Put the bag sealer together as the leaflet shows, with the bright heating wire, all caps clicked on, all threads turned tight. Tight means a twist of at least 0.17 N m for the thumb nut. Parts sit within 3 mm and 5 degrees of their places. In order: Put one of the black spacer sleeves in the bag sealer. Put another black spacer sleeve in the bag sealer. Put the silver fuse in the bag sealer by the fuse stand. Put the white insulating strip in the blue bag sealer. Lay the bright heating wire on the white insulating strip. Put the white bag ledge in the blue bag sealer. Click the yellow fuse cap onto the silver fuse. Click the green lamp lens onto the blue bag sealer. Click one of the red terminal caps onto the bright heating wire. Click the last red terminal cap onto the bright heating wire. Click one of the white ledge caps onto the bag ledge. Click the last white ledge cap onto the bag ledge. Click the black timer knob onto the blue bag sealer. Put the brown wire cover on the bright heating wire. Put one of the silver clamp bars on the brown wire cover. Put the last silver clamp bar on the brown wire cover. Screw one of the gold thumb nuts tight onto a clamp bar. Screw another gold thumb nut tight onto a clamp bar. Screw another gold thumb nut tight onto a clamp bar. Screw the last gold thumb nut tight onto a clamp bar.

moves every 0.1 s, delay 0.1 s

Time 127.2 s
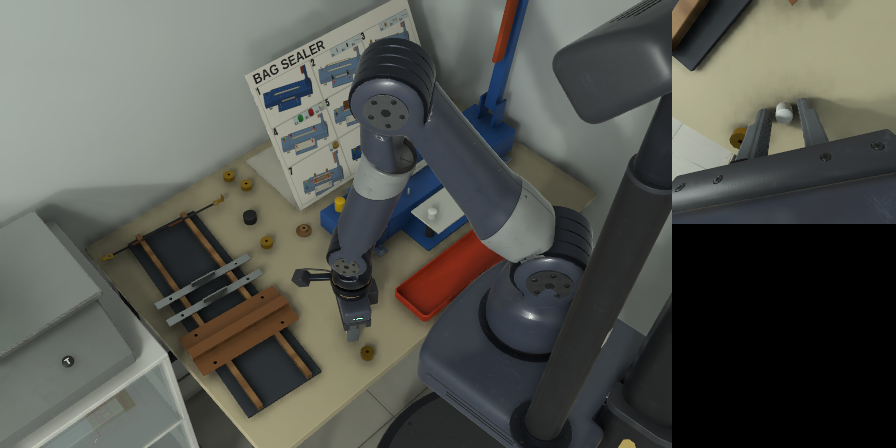C550 R504796436500600500480500598031e516653433

hold
hold
hold
hold
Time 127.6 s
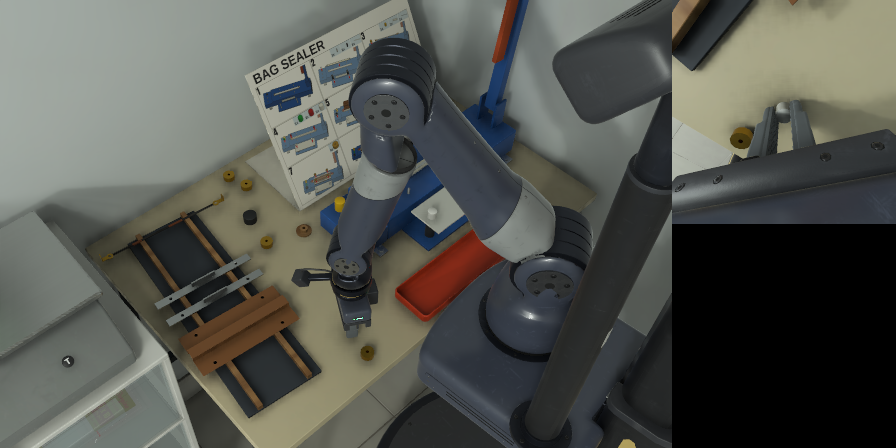C550 R504796436501600500480500598017e516653433

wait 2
R503487503
R507474507
R518470517
R529473527500501500500
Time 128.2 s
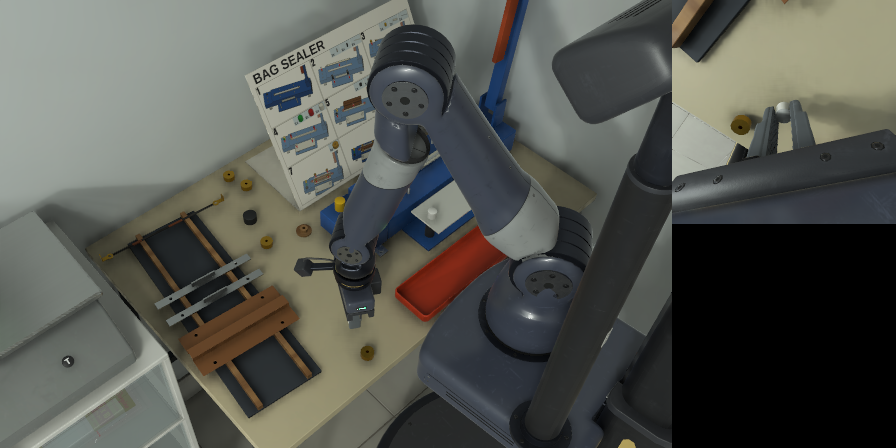C550 R507787440500600500480500598017e526646434

R536481534500502500500
R539488537501502500500
R539492538501502500500
R539493538501502500500
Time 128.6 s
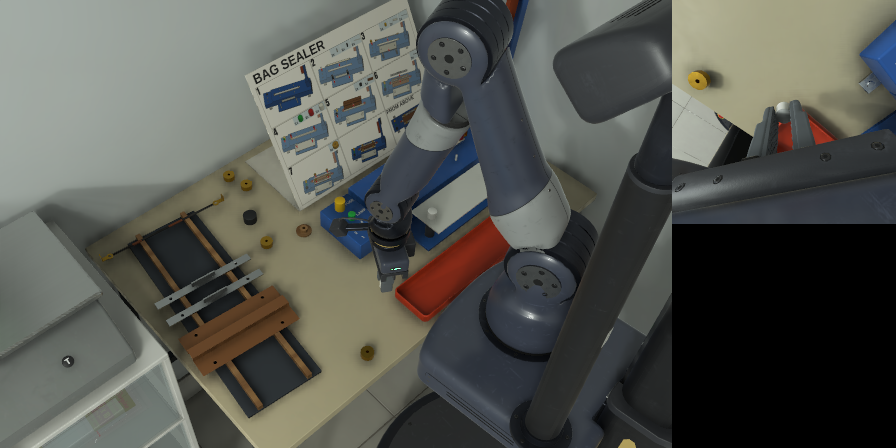C550 R524781455500600500483500598017e541640444

R540493538501502499500
R539492538501502499500
R539493538500502499500
R540493539500503499500
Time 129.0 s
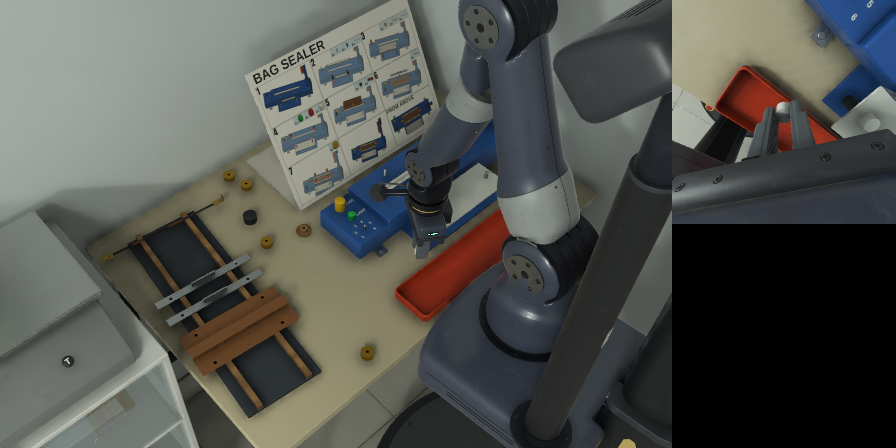C550 R541777471500600500486500599017e555637452

R539493540
R537493540501502499500
R535493543501502500500
R533493544501502500500
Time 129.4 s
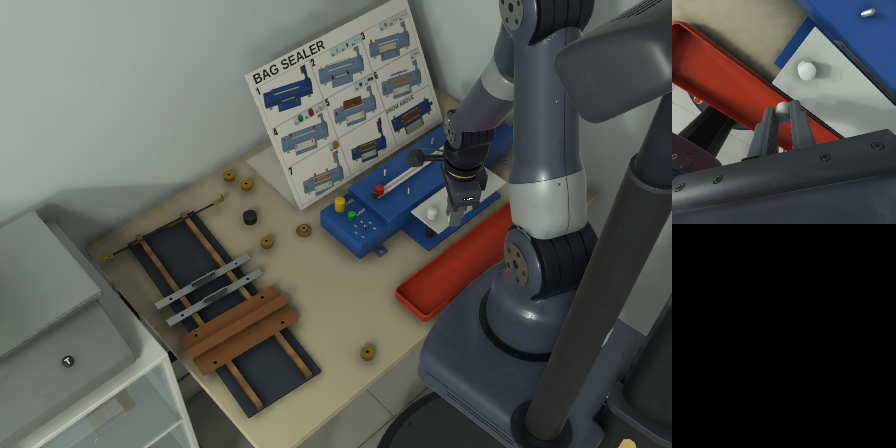C550 R557774488499600500489500599017e566637457

R530493545500502499500
R528493547500502499500
R526496549501502499500
R524500546
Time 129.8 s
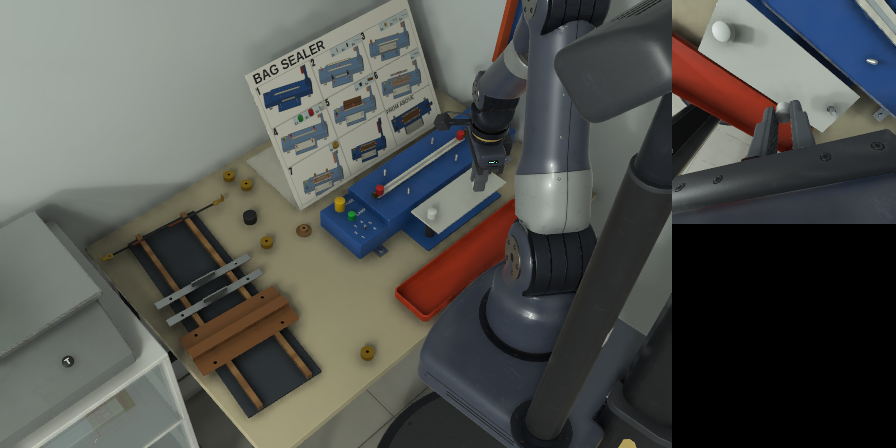C550 R570771508500600500492500600017e573640464

R517507533
R510512519
R504509508
hold
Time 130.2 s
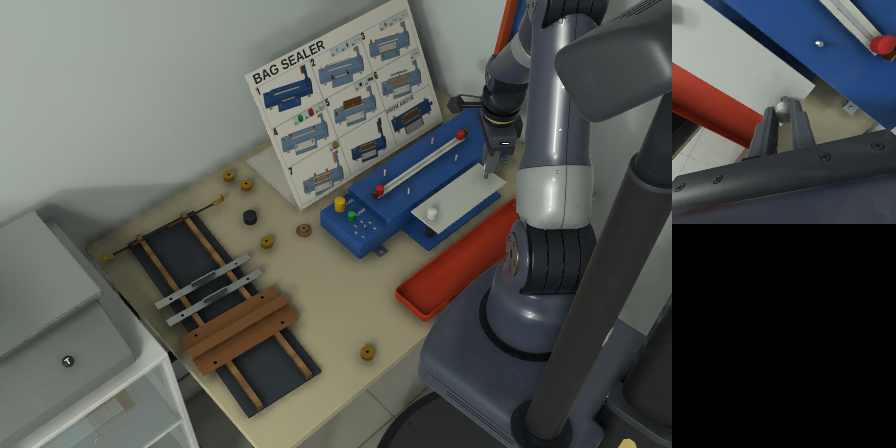C550 R576775518500600500493500600017e576645472

R500500499
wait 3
R499500499
hold
hold
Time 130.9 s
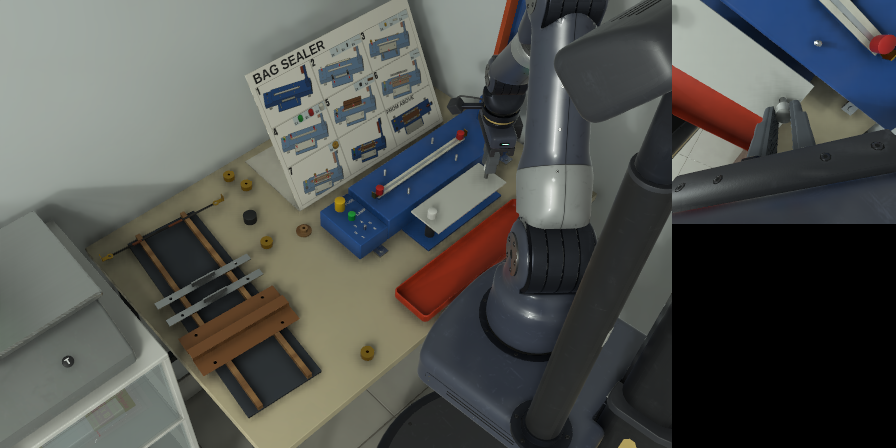C550 R575775518501600500493500600017e575645472

R500499499
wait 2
R500502500
R500505500
R500506500
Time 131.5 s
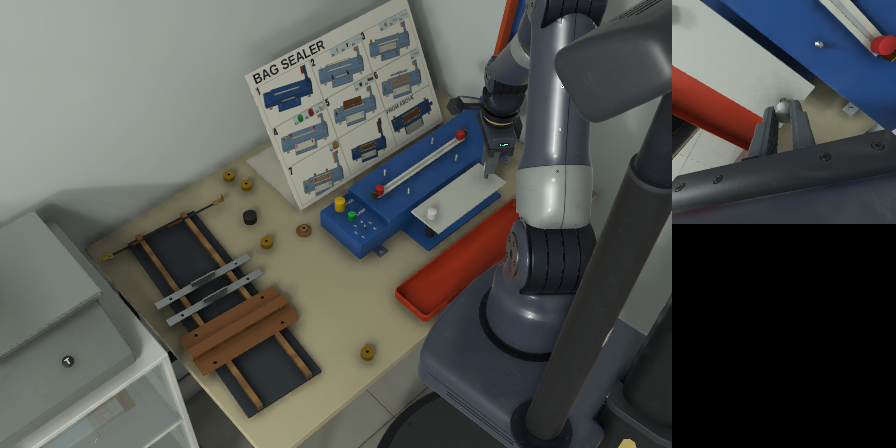C550 R575776518500600500493500600017e575646473

R500506499
R500510499
R500514499
R500513500499501500500
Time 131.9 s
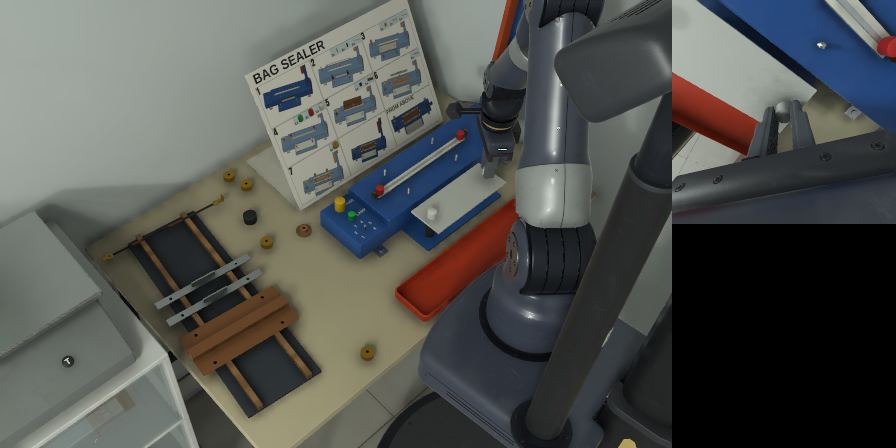C550 R575780518500600500493500600017e575648476

R500511499
R500511499500500500500
R500510499
R500504499
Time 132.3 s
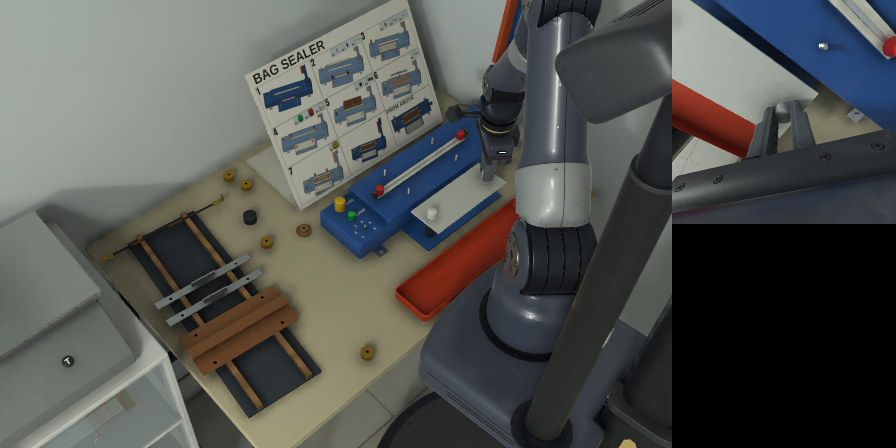C550 R575781518500600500493500600017e575648476

R500498499
R500497499
hold
hold
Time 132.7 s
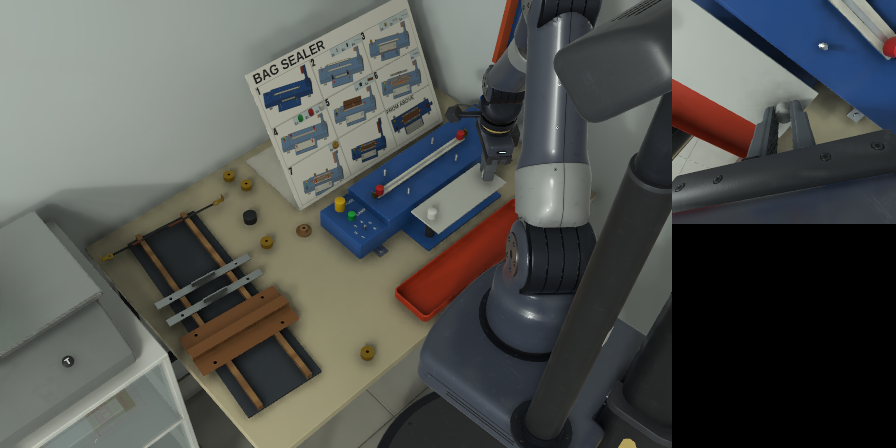C550 R575781518500600500493500600017e575648476

R500497499500500500510
R500497499500500500506
hold
hold
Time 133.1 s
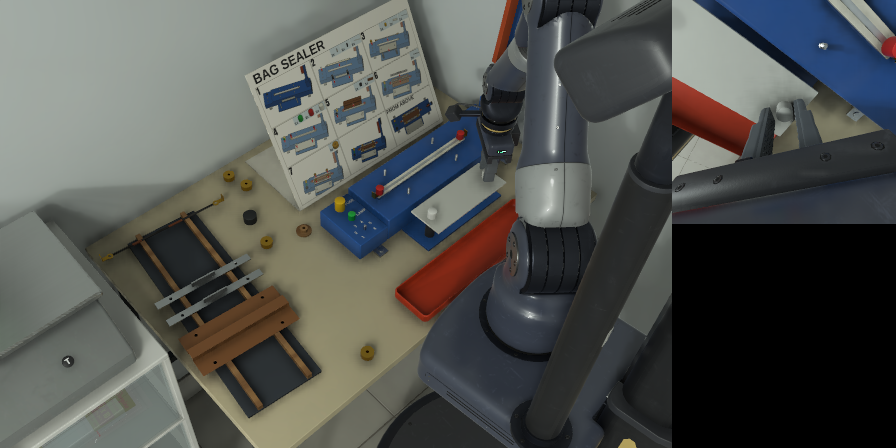C550 R575780518500600500493500600023e575648475

R500493500
R499480499
R492470497
R478467495
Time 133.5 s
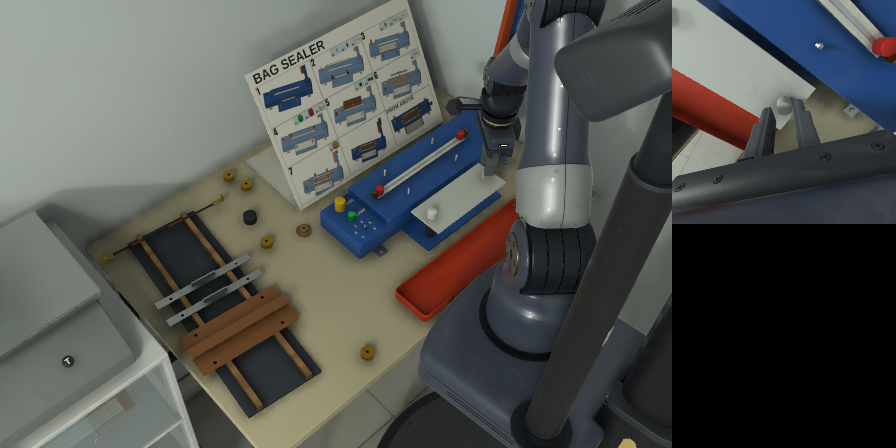C550 R574772518500600500493500600023e575644470

R465474492500501500500
R455488490
R451500489499501500521
R450505488499502500500
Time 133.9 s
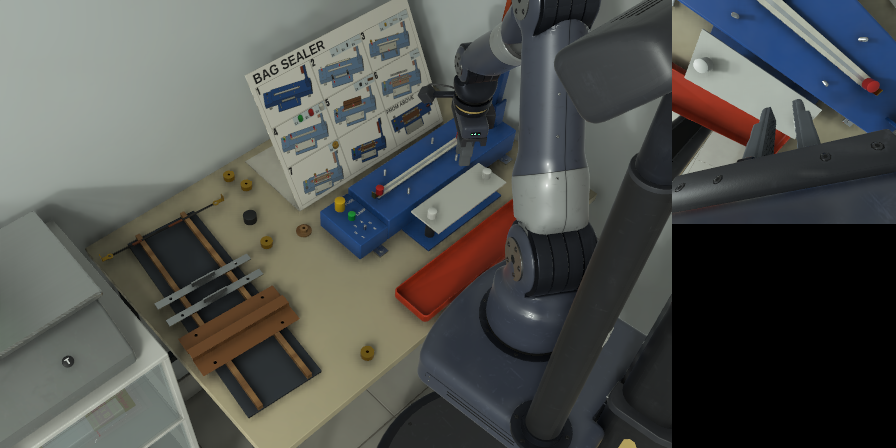C550 R555766514501600500495500600025e566640463

R451507488500502501500
R451507489500502501500
R450507489500502501500
R449508488500502501500
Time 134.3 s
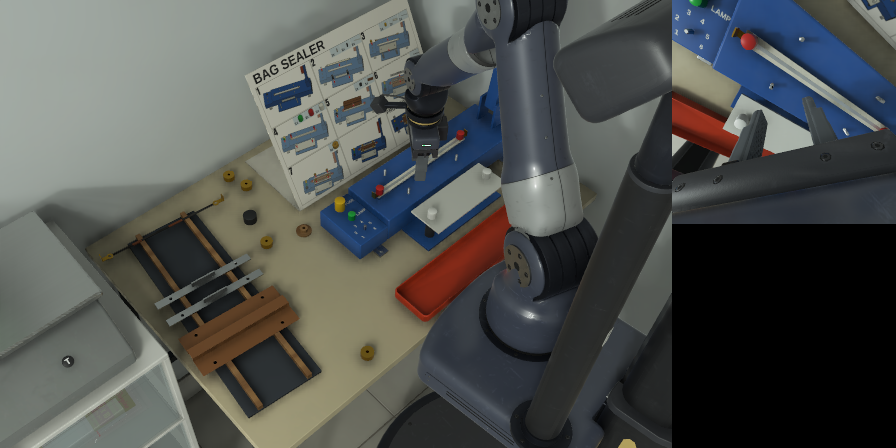C550 R533769509501600500498500600044e555643463

R451508488500502501500
R450507489
R450507489500502500500
R450507490
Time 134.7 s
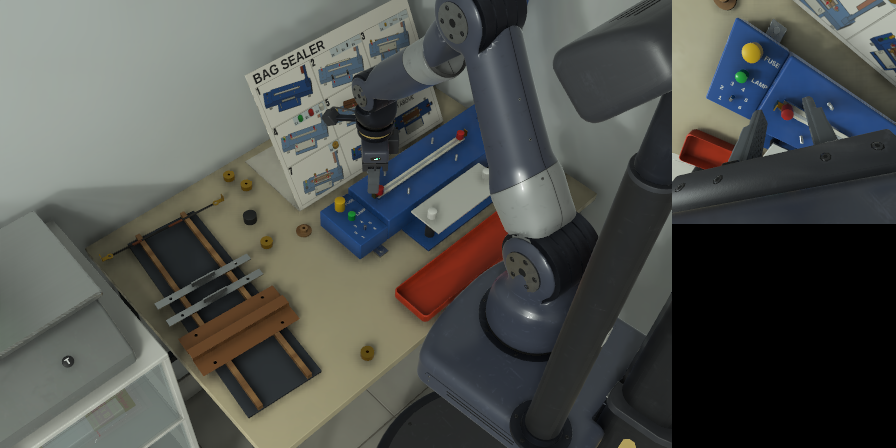C550 R511772505501600500501500600044e543647463

R450507491500502501500
R450507493500502501500
R450507495500502501500
R449507497500502501500
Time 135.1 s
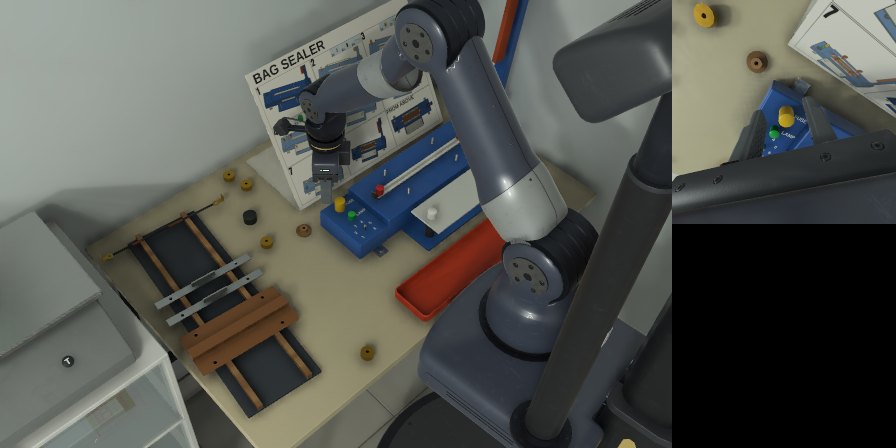C550 R488776502501600500504500600044e530654462

R449507500
R449507502500501500500
R451509503500501500500
R453513503500501501500
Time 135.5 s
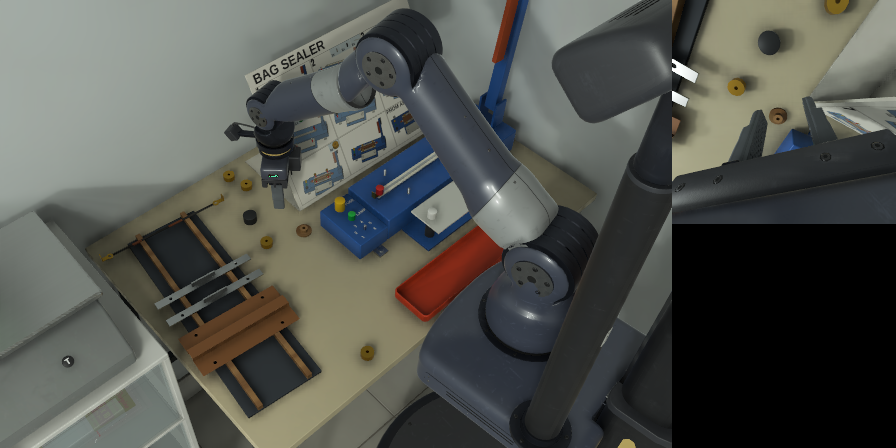C550 R466779503502600500506500600044e517666463

R463516503
R479518501
R492515500
R498507500
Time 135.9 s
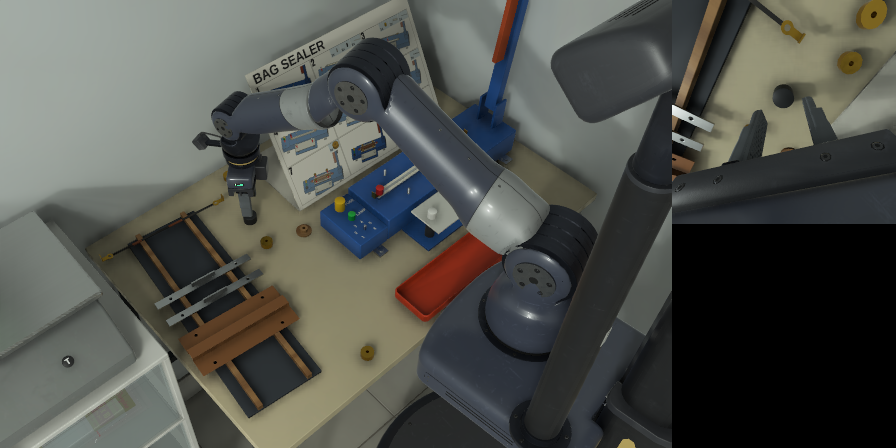C550 R454787503501600500506500600044e510677465

hold
hold
hold
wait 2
R502499501
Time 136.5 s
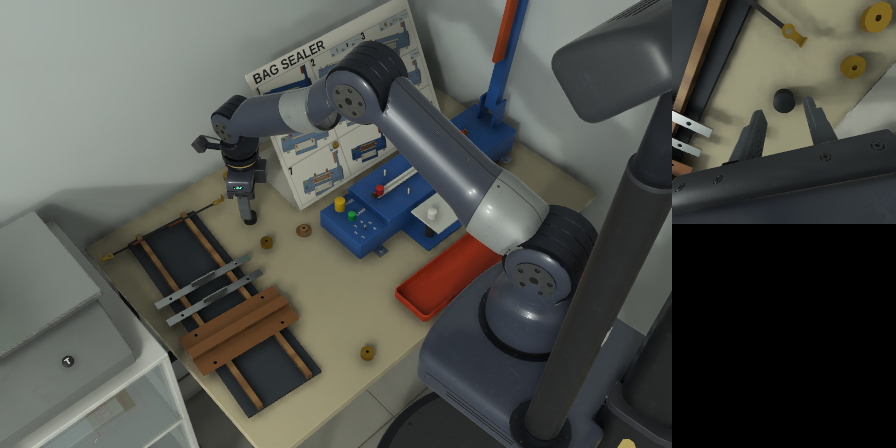C550 R454787504501600500506500600044e510677465

hold
R502498500
hold
hold
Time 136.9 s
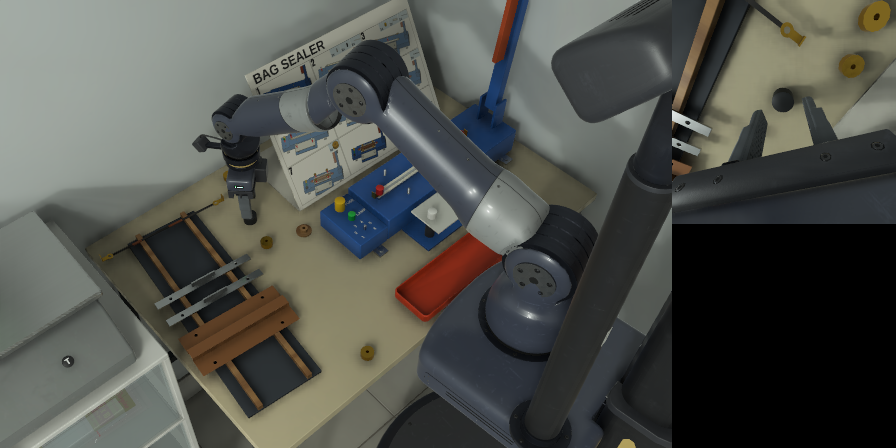C550 R455787504501600500506500600044e510677465

R501509500
R501517499
R501517499
R500512500
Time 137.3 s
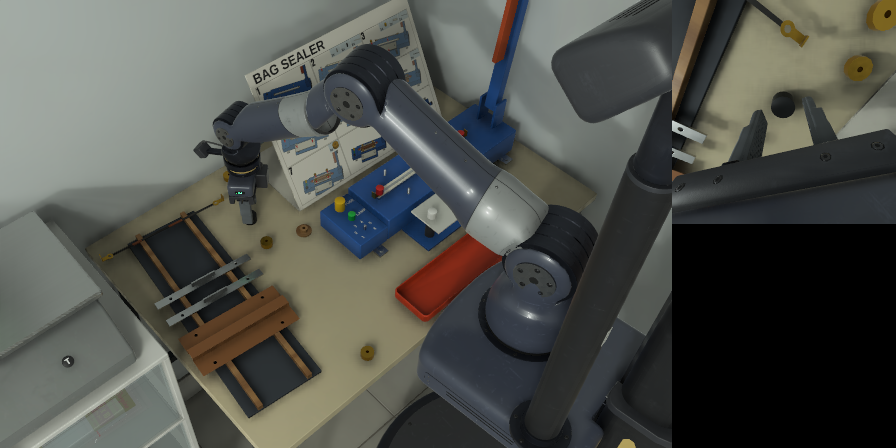C550 R455793504501600500506500600044e509680466

R501508500
R501505500
R501501500
hold
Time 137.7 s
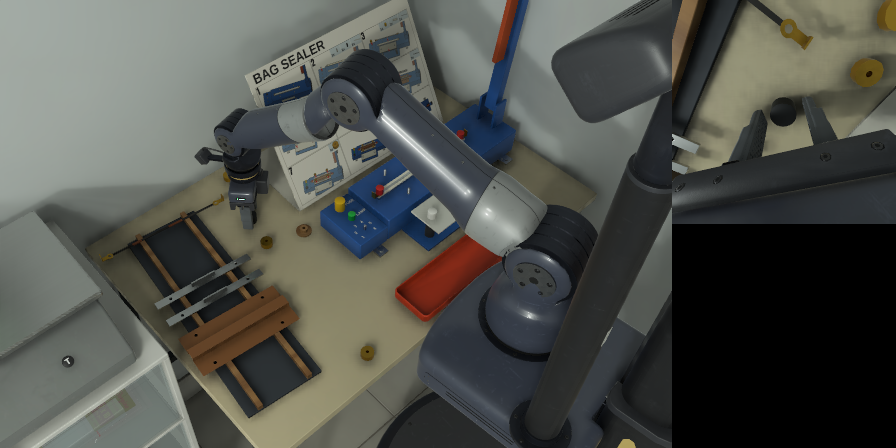C550 R454795504501600500506500600044e508682466

R501499499500500500460
R501499500500500500460
R501499500500500500460
hold
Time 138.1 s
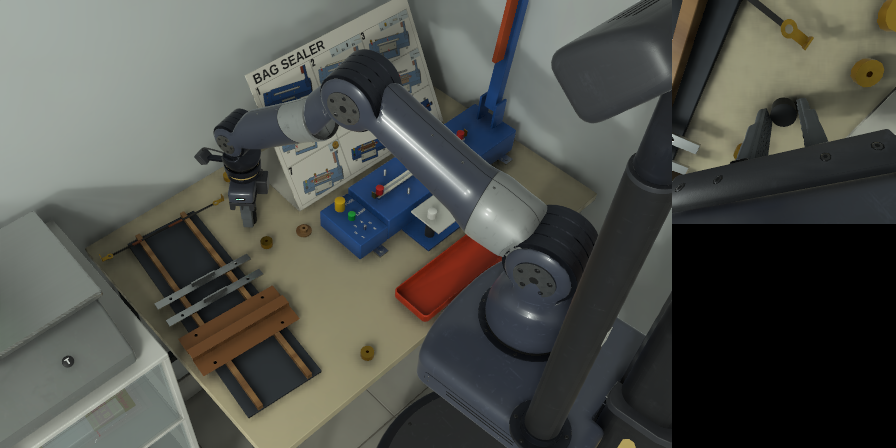C550 R454795504501600500506500600027e508682466

hold
hold
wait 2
R509491496
R519482492
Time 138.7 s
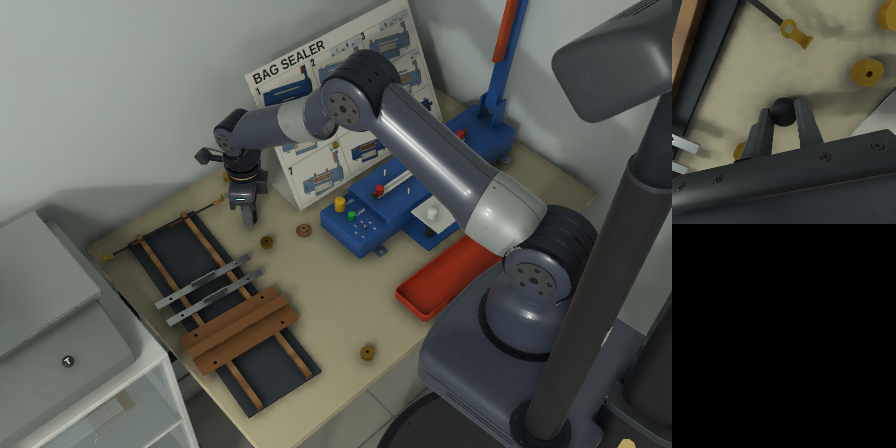C550 R456794503501600500506500600027e509680466

R530479486
R540482481
R545483479
R546483479
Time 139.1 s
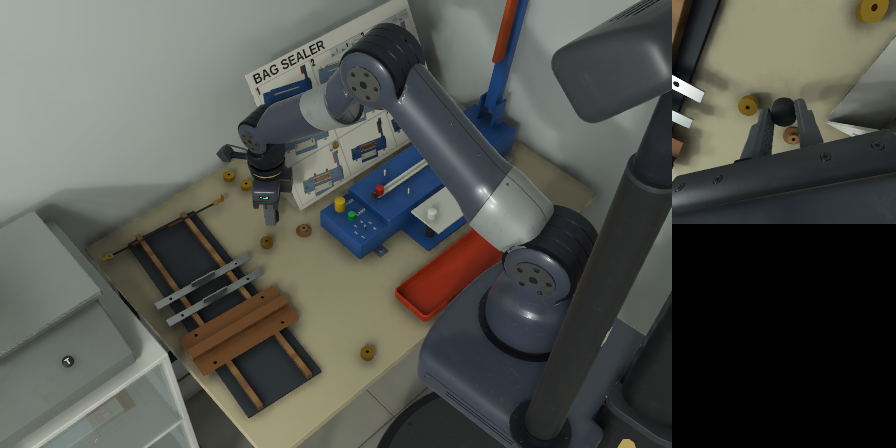C550 R471786495500600501506499600027e518664461

R547484480
R548484482
R548484486
R549485491
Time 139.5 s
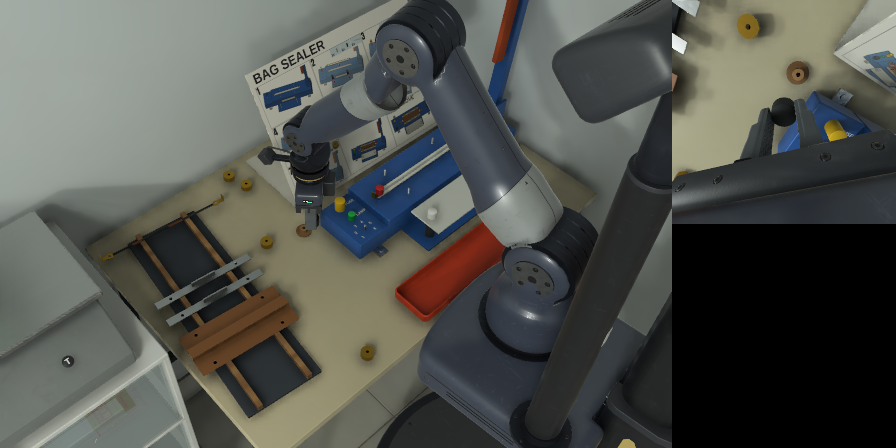C550 R492779487500600500506500600027e530651457

R549488497
R547492502
R534502503
R518510502
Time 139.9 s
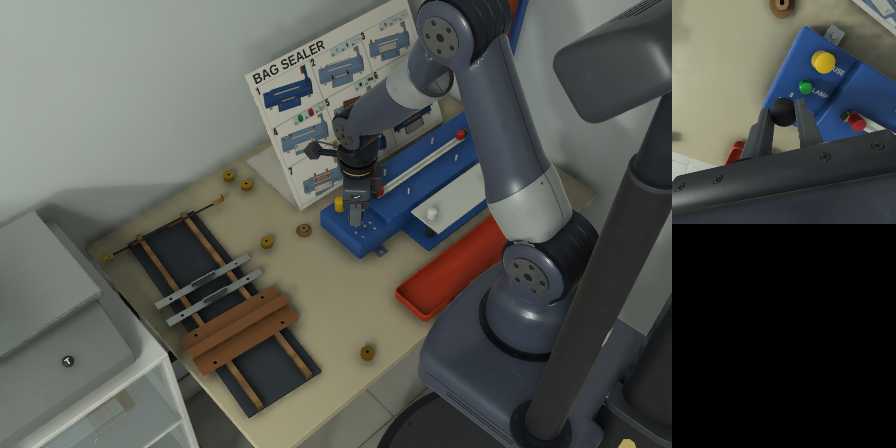C550 R511776487500600500506500600027e541645456

R507510501
hold
hold
hold
hold
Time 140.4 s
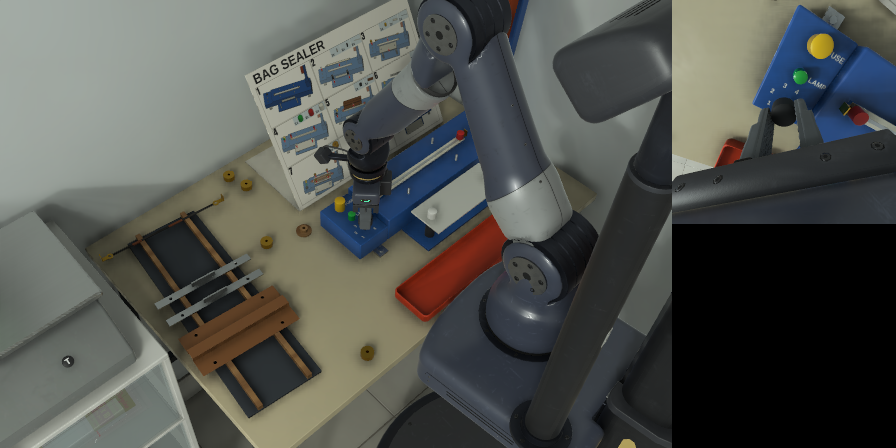C550 R512779487501600500506500600027e540646458

hold
R500500500
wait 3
R501502500
R501505500
R501506500
R501506500
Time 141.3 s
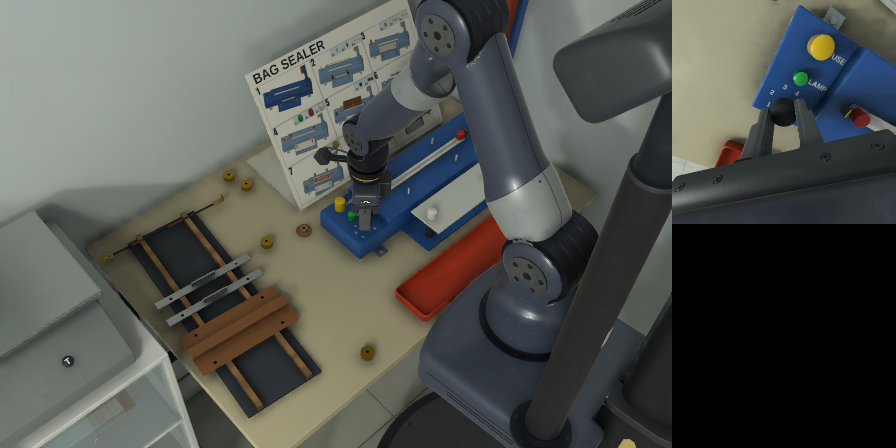C550 R512781487501600500506500600027e539647459

R501509500
R501512500
R500512500
R500511500
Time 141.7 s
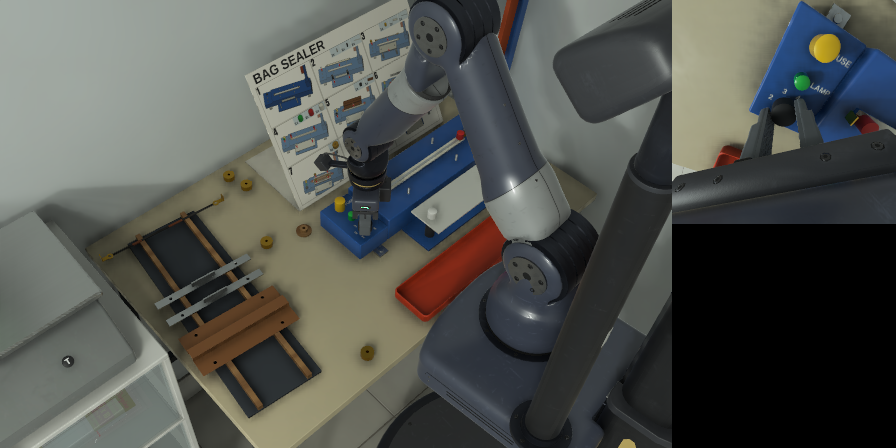C550 R512784487501600500506500600027e537649461

hold
R500510500
R501504500
R501498500
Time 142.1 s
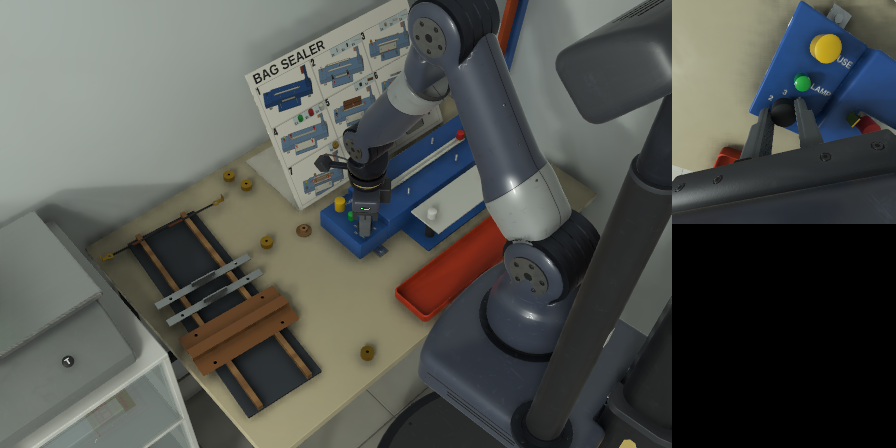C550 R512784487500600500506500600027e537649461

R501496500
hold
hold
R500496500500500500510
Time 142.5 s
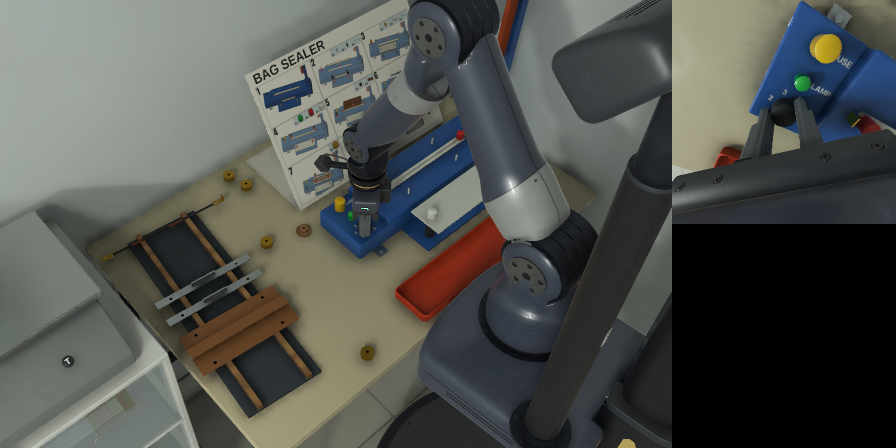C550 R512784487501600500506500600027e537649461

R500496500500500500507
hold
hold
R500494500
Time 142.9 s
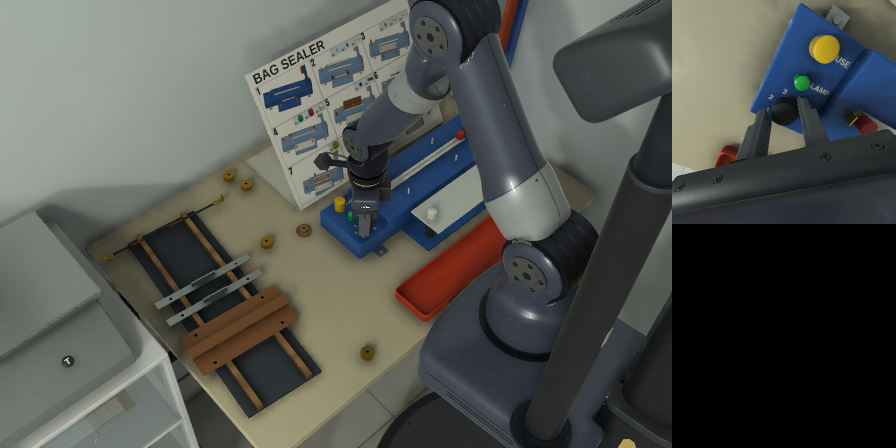C550 R512783487501600500506500600034e537648460

R499482499
R490476494500499500500
R475477488500496500500
R463486482500492500500
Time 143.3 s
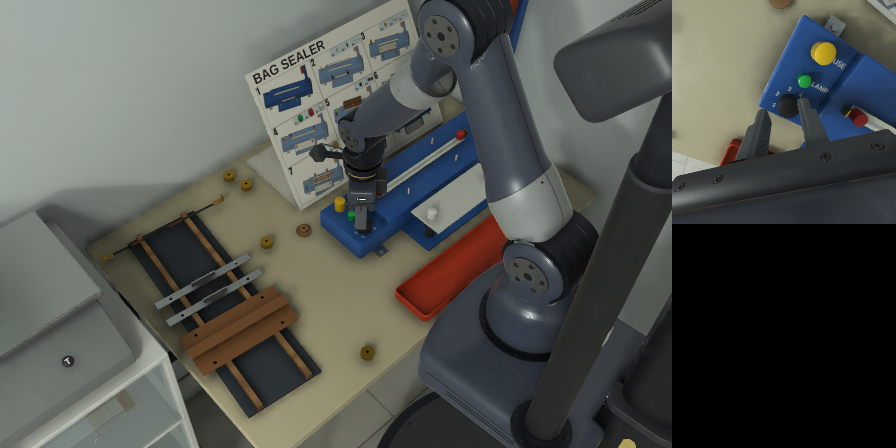C550 R506775485501600500503500600034e539644454

R459496477500488500500
R459503474500486500503
R460505470500485501500
R463505467500484501500
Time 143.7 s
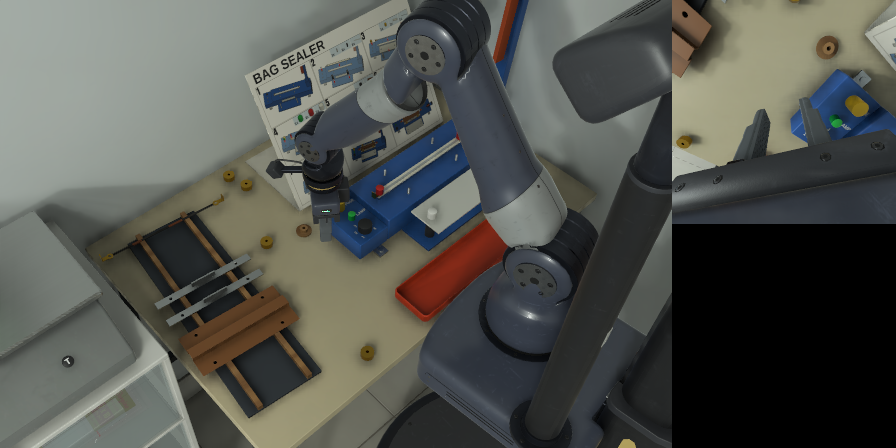C550 R488775474501600501483499599037e530647448

R467505465499485500500
R468505463499485500500
R469504463500485501500
R469504462500485501500
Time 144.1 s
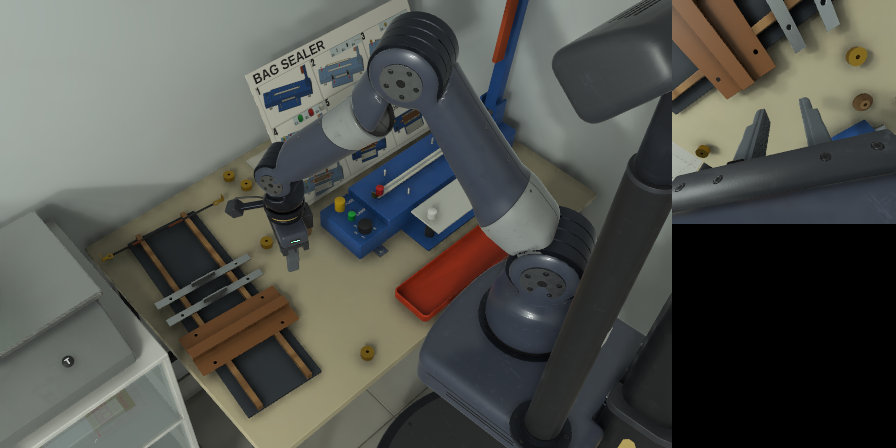C550 R473777458501600501461500592037e521651440

R469505462500486501500
R469506462499487500500
R470506463499490500500
R475508469500494501500
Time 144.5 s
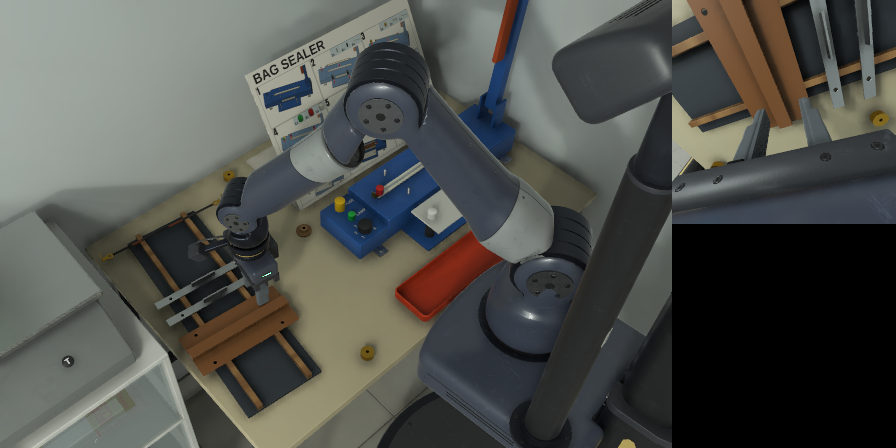C550 R459780441501600501444500583037e512656431

R484510479
R492508489
R497503496
hold
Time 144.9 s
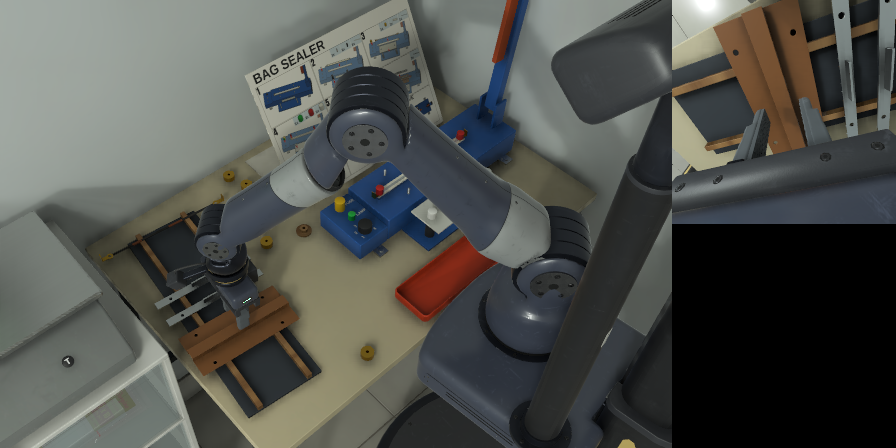C550 R454783435500600501443499582037e509660428

hold
hold
hold
R502499501
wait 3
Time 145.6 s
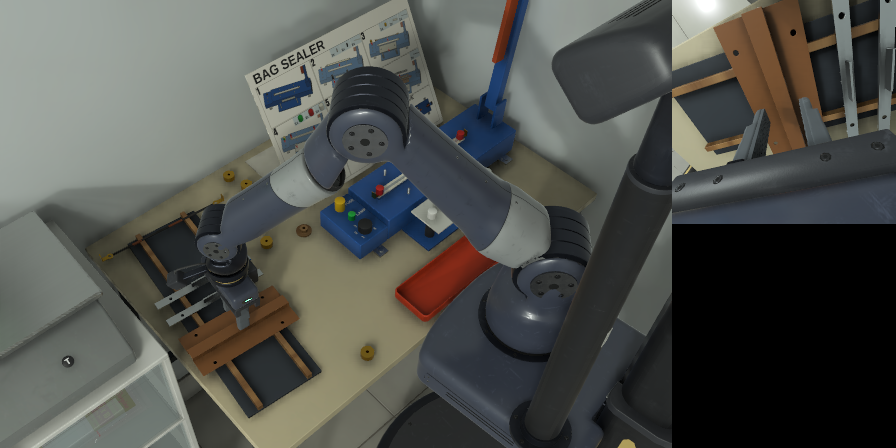C550 R454783435500600501443499582037e509660428

R502508500500499500500
R502517500
R501519500
R501514500
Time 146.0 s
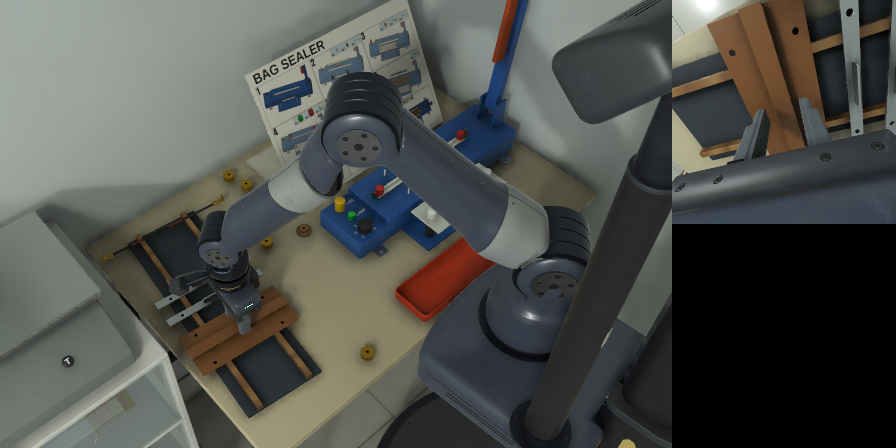C550 R454789435500600501442499581037e506663428

R501508500
R501504500
R501502500
hold
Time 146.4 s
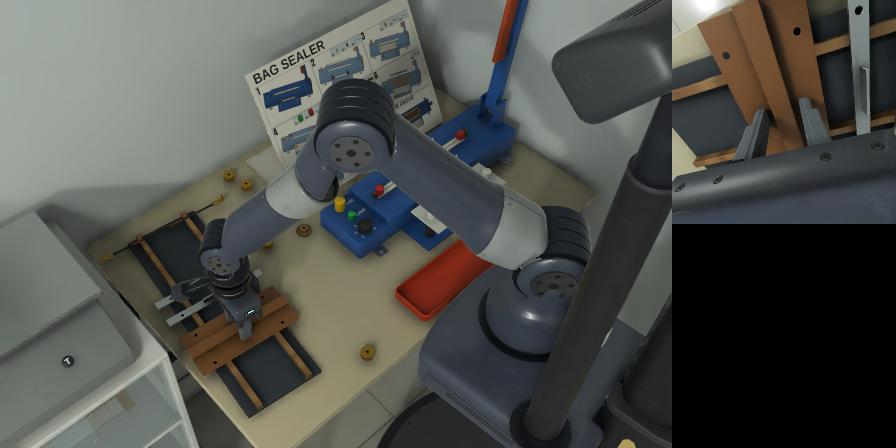C550 R454792435500600501442499581037e504665428

hold
R501498501500500500464
hold
R501499500
hold
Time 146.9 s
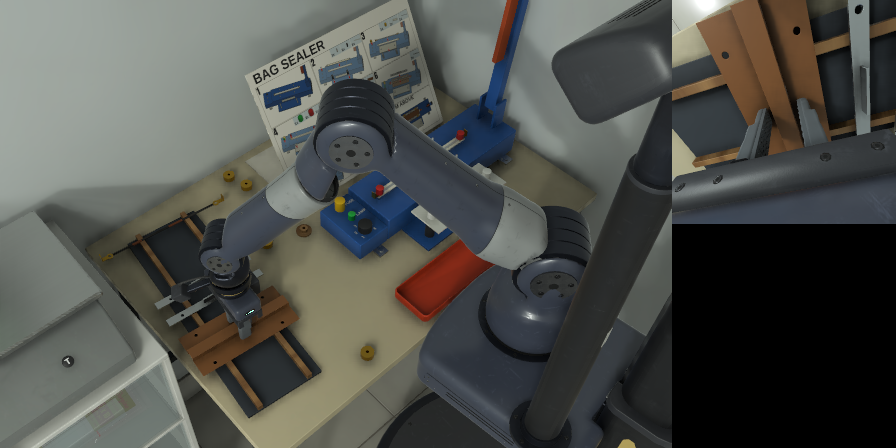C550 R454792435500600501442499581023e505665428

hold
hold
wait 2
R503486502
R506474506
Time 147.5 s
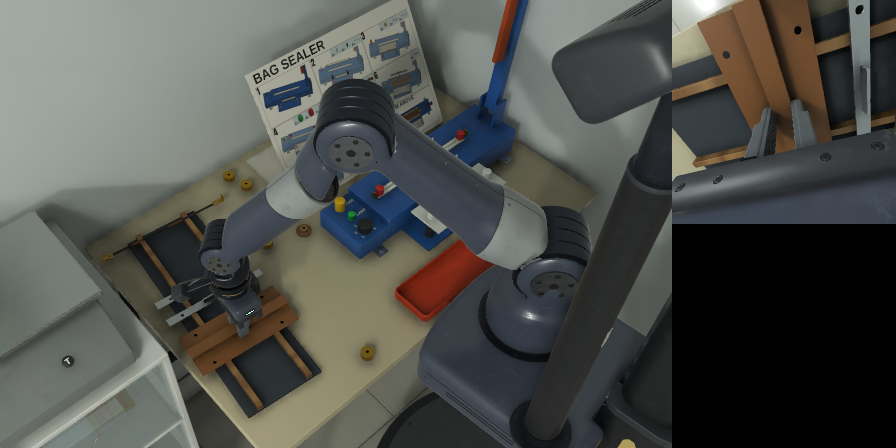C550 R454791435500600501442500581020e506663428

R517469517
R528472528
R534479536
R536487538500499499500
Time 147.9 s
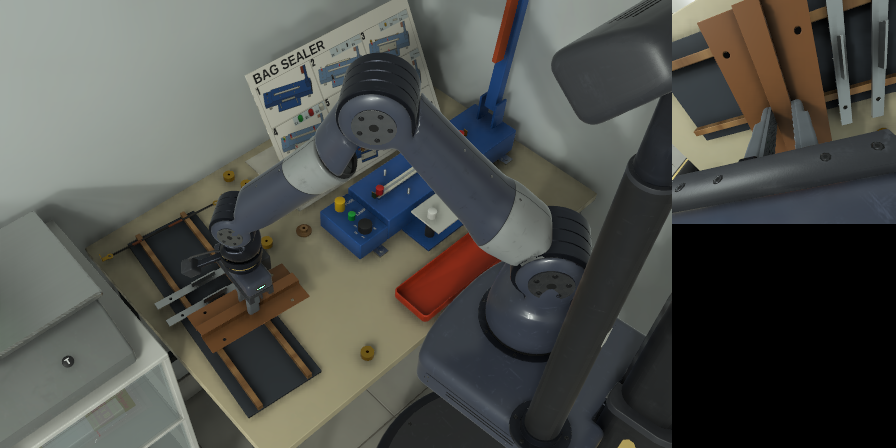C550 R463779444500600501442499581020e516653434

R538490538500498499500
R538490539500498500500
R538491540
R538491539500499500500
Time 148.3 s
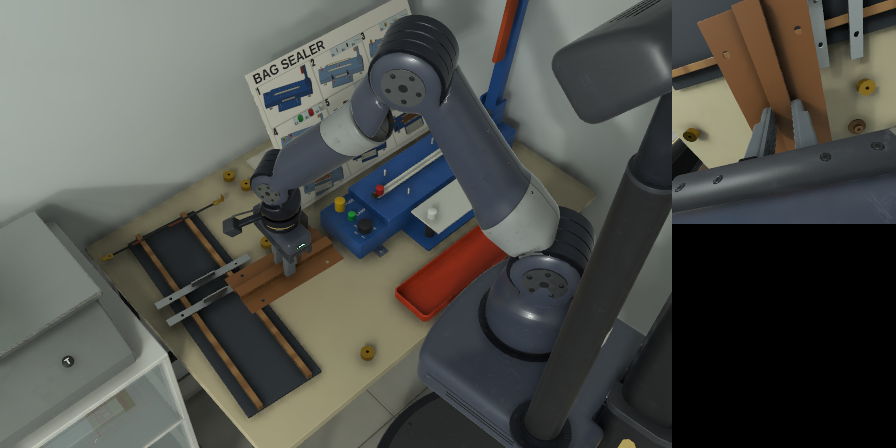C550 R479774461500600500440500580020e527647442

R538491538501498499500
R538491538501498499500
R537491539
R538491539500499500500
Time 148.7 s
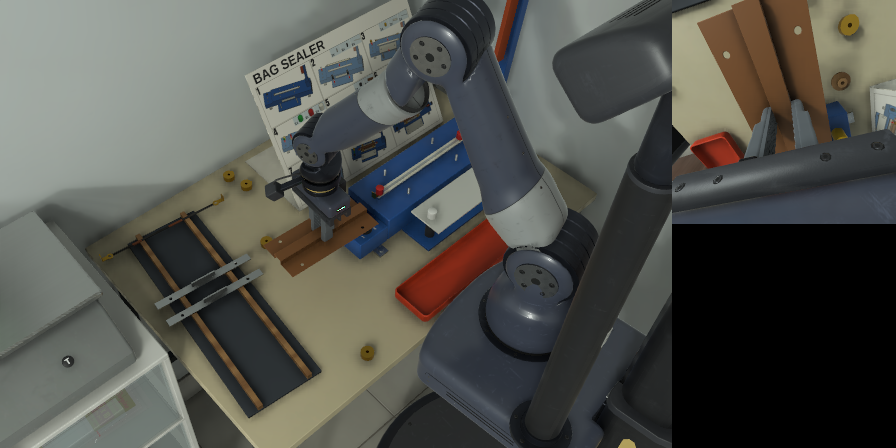C550 R496771478501600500438500579020e537643449

R538491539500498500500
R537491538
R537491539501499500500
R537491539501498499500
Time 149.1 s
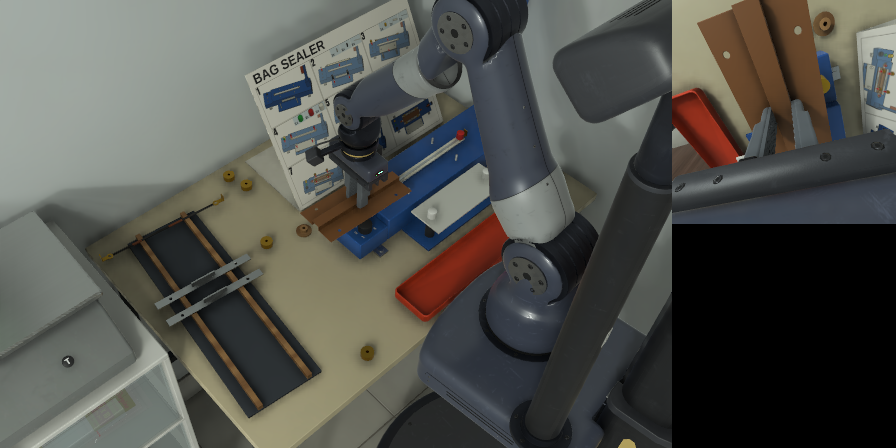C550 R512767494500600500437500577020e547641456

R538491539
R538492539500499500500
R537493539500499500500
R536497538
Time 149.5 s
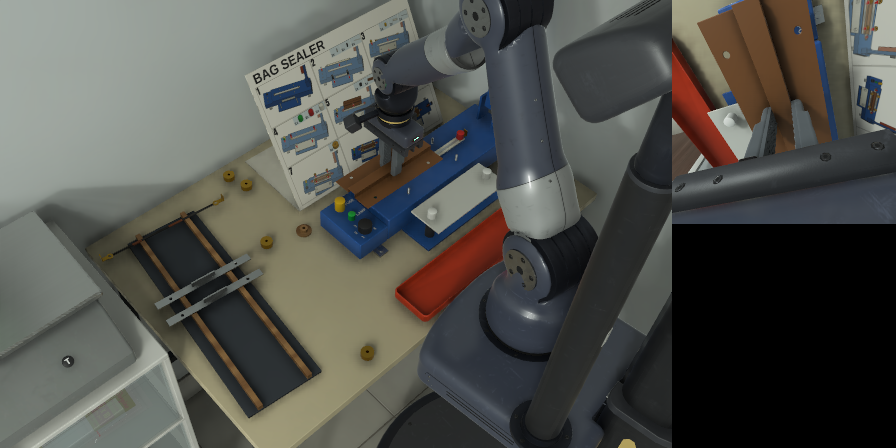C550 R529764511500600499435501576020e556642462

R532510534501499499500
R527523528
R516527516
R506523506
